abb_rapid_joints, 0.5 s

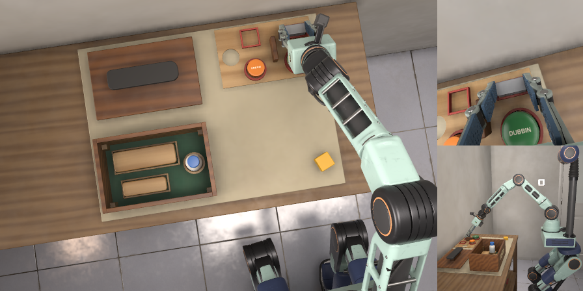R joints 13 42 13 95 137 -10 38, 722 -44 49, 59 -3 -81, -6 -100 0, 50. Torso joints 241. Base. Camera 389 236 1406, 7 -3 -100, -22 -98 1
MoveAbsJ [13.4,41.6,13.2,95.4,136.9,-10.0,37.6], vmax, fine, tool0;
g_MoveTo 49.8;
Set_torso [240.8];
Set_base [0.0,0.0,0.0];

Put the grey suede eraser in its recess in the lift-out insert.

MoveAbsJ [12.9,41.9,12.5,95.4,136.8,-9.6,38.0], vmax, fine, tool0;
g_MoveTo 65.0;
Set_base [-0.1,0.1,0.0];
